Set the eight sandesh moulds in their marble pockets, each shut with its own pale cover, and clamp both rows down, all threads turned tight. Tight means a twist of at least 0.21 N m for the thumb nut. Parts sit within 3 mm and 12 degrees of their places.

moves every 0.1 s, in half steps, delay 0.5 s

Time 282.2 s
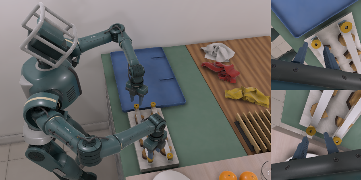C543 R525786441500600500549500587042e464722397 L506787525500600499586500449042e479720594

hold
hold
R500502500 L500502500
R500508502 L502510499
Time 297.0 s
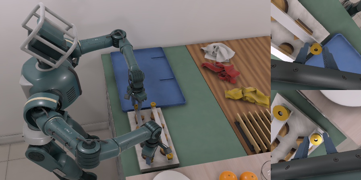C543 R522796440499600500478500403037e463723397 L506795524500600500420500561037e480729594

R500500500502386500500e500500500 L500500500500386498500
R500500500502386500500 L500500500500386498500
R500500500500388500500 L500500500500388500500e501492496
R500502500500386500500 L500500500500386500500
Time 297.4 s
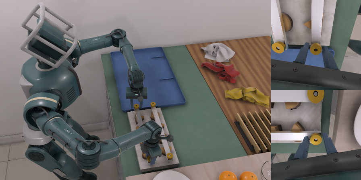C543 R522796440499600500558501419037e463724397 L506795524500600500402500480037e481728593

R500500500500386502500 L500500500500386500500
R500500500500386502500 L498500500500386500500
R500500500500386500500 L500500500500386500500
R500500500502386500500e498500500 L500500500500386500500e501490496
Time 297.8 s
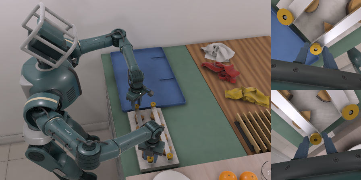C543 R522796440499600500599501490037e463725397 L506795524501600500449501414037e481727593

R500500500501386502500 L500500500500386500500
R500500500500388502500 L500500500502388500500
R500500500500396500500 L500500500500396500500
R500500500500434500500 L500500500500432500500
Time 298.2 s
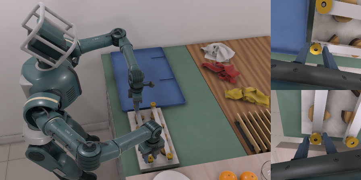C543 R522796440499600499574502568037e463726396 L506795524500600500531500405037e481727593

R500500500500474500500
hold
hold
R500500498500502500479 L500500500500500500479
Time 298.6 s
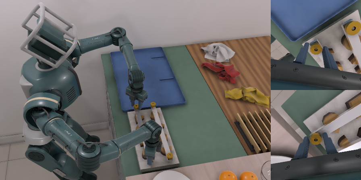C543 R522796440499600499499501600037e463727396 L506795524500600501591500459037e481725593

hold
R500500500
hold
R500500500500508500500 L500500500500508500500
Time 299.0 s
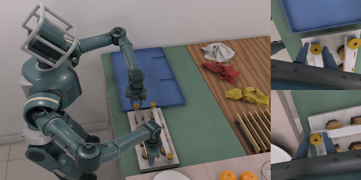C543 R522796440500600499478501598037e463727396 L506795524500600500598500479037e480725593

R500500500500546500500e501492502 L500500500500548500500
R500500500499590498500 L500500500500590500500
R500500500499610498500 L500500500500608502500
R500500500500614498500 L500500500500614502500
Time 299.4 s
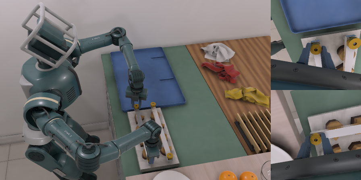C543 R522796440500600499479500598027e463727396 L506795524500600500598500479027e480725593

R500500500500612498500e500494502 L498500500500612502500e502502500
R500500500499612498500 L498500500500614502500
R500500500499614498500 L498500500500616502500
R500500500499614498500 L498500500500614502500
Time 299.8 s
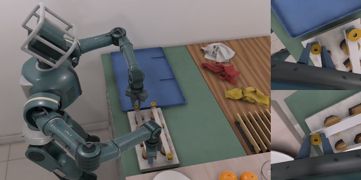C543 R522796440500600499524501597027e463726396 L506795524500600500579500439027e481726593

R500500500500616498500e501492502 L498500500500614502500
R502500500499614496500 L500500500500612502500
R502500500499614496500 L500500500500614502500e500498498
R502500500499612496500 L500500500500614502500
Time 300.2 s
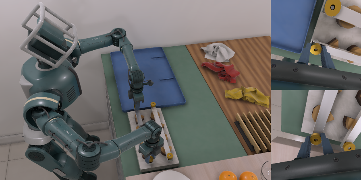C543 R522796440499600499592501538027e463726396 L506796524500600501496501400027e481727593

R502500500499614496500 L500500500500616502500
R502500500499614496500 L500500500500614502500
R502500500499614496500e501492502 L500500500500614502500
R502500500499612498500 L500500500500612502500
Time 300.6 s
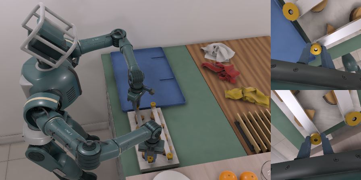C543 R522796440499600499594501465027e463724397 L506796524500600501430501428027e481728593

R502500500499614498500 L500500500500612502500
R502500500499614498500 L500500500500614502500e500500500
R502500500499614498500 L500500500500616502500
R502500499499614498500e503488505 L500500500500614502500
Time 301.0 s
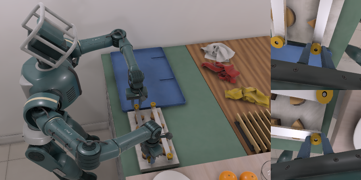C543 R522796440499600500526500403027e463724397 L506796524501600501401501516027e481729593

R502500499499612498500 L500500500501612502500
R502500500499616498500 L500500500501614502500
R502500500499616498500 L500500500501614502500
R502500500499614498500 L500500500500614502500e500496498
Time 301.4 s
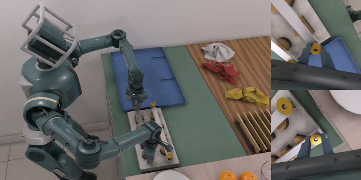C543 R522796440499600500445499417027e463723397 L506796524501600500447500585027e480729594

R502500500499612498500 L500500500500614502500
R502500500499604498500e501488504 L500500500500606500500
R502500500499566498500 L500500500500566500500
R500500500499524498500 L500500500500524500500
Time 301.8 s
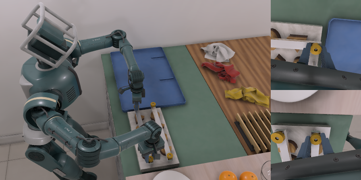C543 R522796440499600500403499476027e463722397 L506796524500600500517500599027e481730594

hold
hold
hold
hold
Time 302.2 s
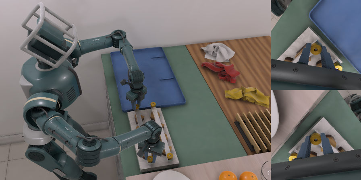C543 R522796440499600499414499551027e464720398 L506796524500600500582500557027e481730594

R502500500499500498510 L500500500500500500510
hold
hold
R500500498500500500500
R499500498500474500500 L500500500500474500500
